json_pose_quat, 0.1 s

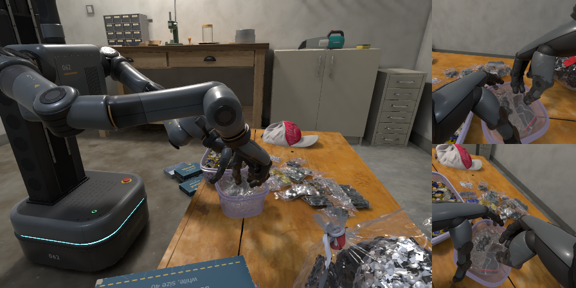R 738 -239 518, -22 8 -97, 89 42 -17, 18, tips 17 30 123, 25 64 125, 6 64 124, -13 40 66. L 723 -199 491, 24 -59 -77, -93 -38 0, 96, tips 17 31 110, 30 -112 120, 6 -110 123, -18 -106 121. Camera 780 -787 835, -19 91 -37, 98 20 -2
{"right": {"position": [0.738, -0.239, 0.518], "rotation": [0.113, -0.539, -0.834, 0.026], "gripper": 0.018, "thumb": [0.017, 0.030, 0.123], "index": [0.025, 0.064, 0.125], "middle": [0.006, 0.064, 0.124], "ring": [-0.013, 0.040, 0.066]}, "left": {"position": [0.723, -0.199, 0.491], "rotation": [0.188, 0.781, -0.526, 0.280], "gripper": 0.096, "thumb": [0.017, 0.031, 0.110], "index": [0.030, -0.112, 0.120], "middle": [0.006, -0.110, 0.123], "ring": [-0.018, -0.106, 0.121]}}

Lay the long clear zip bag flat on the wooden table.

{"right": {"position": [0.742, -0.238, 0.511], "thumb": [0.017, 0.029, 0.123]}, "left": {"position": [0.724, -0.199, 0.489], "rotation": [0.184, 0.781, -0.527, 0.282], "thumb": [0.016, 0.026, 0.113], "index": [0.030, -0.108, 0.122], "middle": [0.006, -0.108, 0.123]}}
